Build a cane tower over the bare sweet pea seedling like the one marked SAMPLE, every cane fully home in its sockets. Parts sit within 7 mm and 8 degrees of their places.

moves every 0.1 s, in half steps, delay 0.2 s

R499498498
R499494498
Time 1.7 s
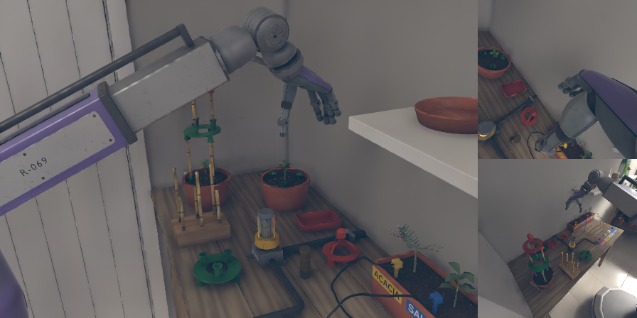C522 R529574472500600500579500561093t515490622i521603619m504605623r487605619l472601598e487533446

R499482498e500484500
R500464500e501466502
R500448500e501450502
R498438499e499440502
R499438498e500440500
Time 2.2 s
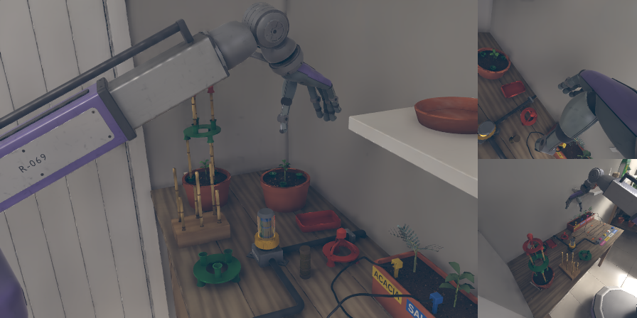C522 R529570473500600500579500561093t515490622i521603619m504605623r487605619l472601598e487528446

R499438498e500440500
R499446498e500448500
R498450499e500452500
R498452499e500454500
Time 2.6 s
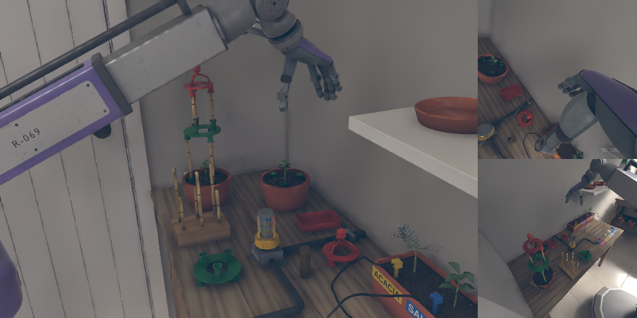C522 R529557472500600500579500561093t515490622i521603619m504605623r487605619l472601598e487516446

R498454499e500456500
R499466498e500466500
R499482498
hold
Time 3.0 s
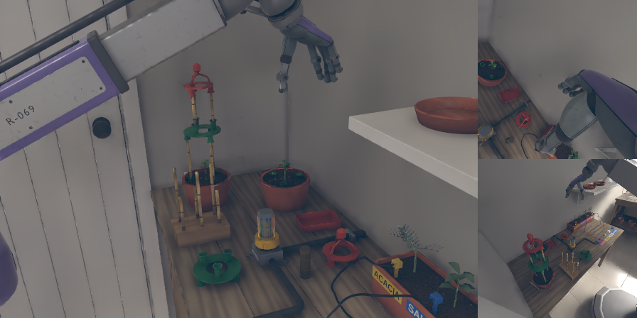C522 R529549473500600500579500561093t515490622i521603619m504605623r487605619l472601598e487509446

hold
hold
hold
hold
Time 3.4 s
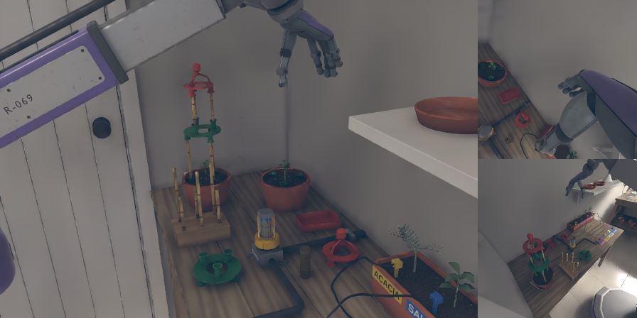C522 R529549472500600500579500561093t515490622i521603619m504605623r487605619l472601598e487508446

B499502505
B498507519
B496514538
B494519551
B493520552
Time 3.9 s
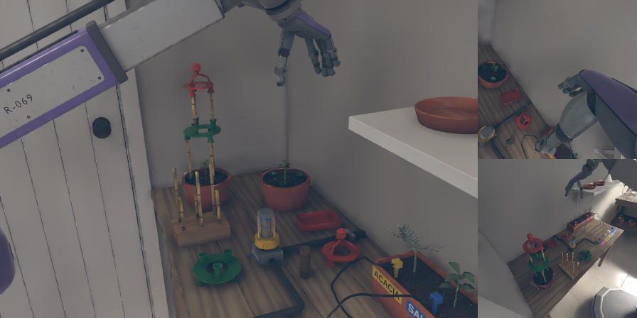C522 R523549483500600500576500565093t515490622i521603619m504605623r487605619l472601598e482508454

B494517544
B497510527
hold
hold
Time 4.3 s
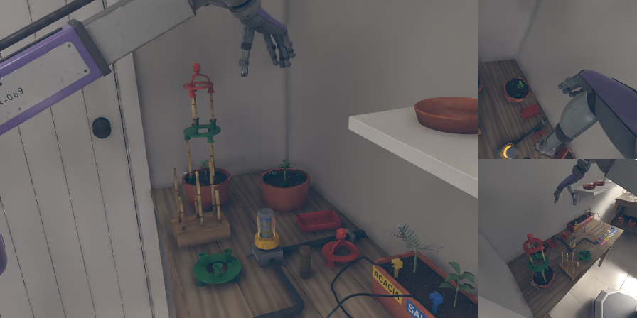C522 R506548506500600500568500573093t515490622i521603619m504605623r487605619l472601598e469508473

hold
hold
R494502500
R480530505500502500500
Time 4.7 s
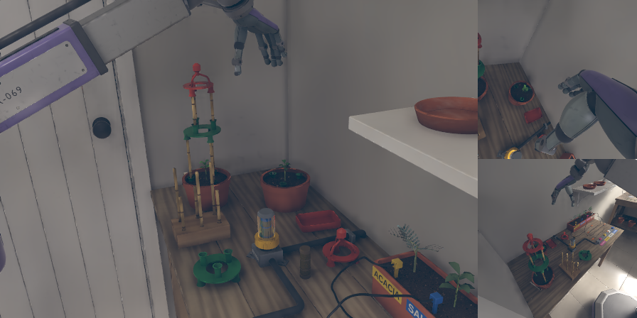C522 R506548507500600500567500574093t515490622i521603619m504605623r487605619l472601598e469508473

R462560513500506500500
R445588521500508500500
R438598523500510500500
R436602524500510500500
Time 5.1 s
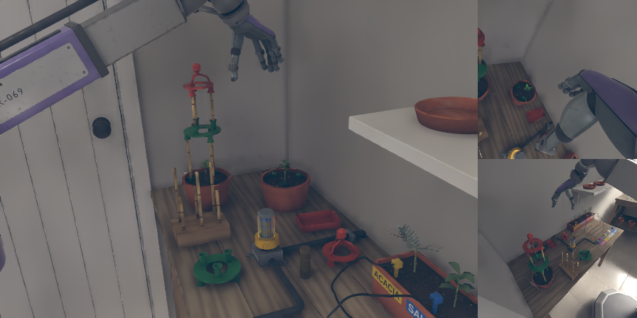C522 R501556508500600500569500572093t515490622i521603619m504605623r487605619l472602598e462516475

R434602524500510500500
R434604524500510500500
R434604524500510500500
R434604524500510500500
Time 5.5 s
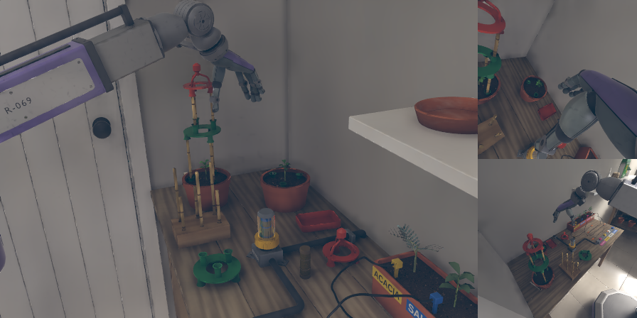C522 R488578514500600500574500567093t515490622i521603619m504605623r487605619l472602598e449533479

R436602524500508500500
R443592520502508501500
R452576516502508501500
R469546508
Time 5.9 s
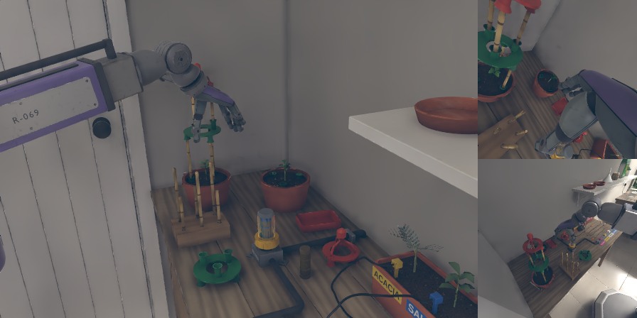C522 R477595518500600500578500563093t515490622i521603619m504605623r487605619l472602598e437549482

hold
R498502499
hold
hold
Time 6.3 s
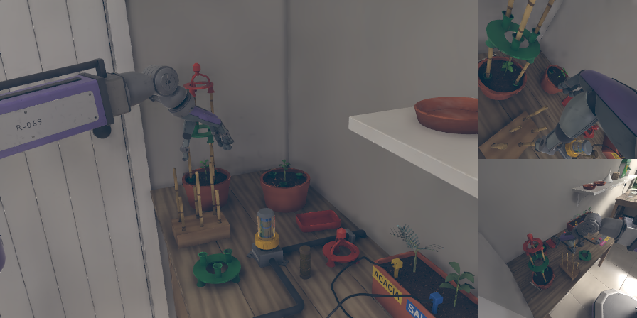C522 R472603520500600500579500561093t515490622i521603619m504605623r487605619l472602598e433554483

Rt520513499i500489503m500487501r499499499l500489505
Rt525519500m500478501r499488503l498488506
Rt524533501m499481502r498478504l495483507
Rt516544496m499479499r497478503l497481505
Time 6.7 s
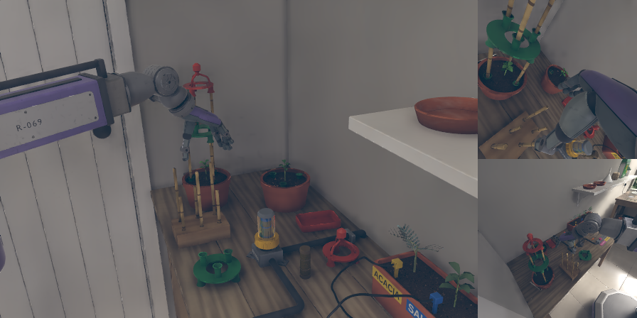C522 R472603520500600500579500561080t530500622i521596621m504594624r487603620l471594602e433554483

Rt509546490m500479496r499478501l498481504
Rt504535489m501479495r501479499l502482502
Rt500521491m501480493r502479497l505483500
Rt498513492m501482491r503480495l506484498
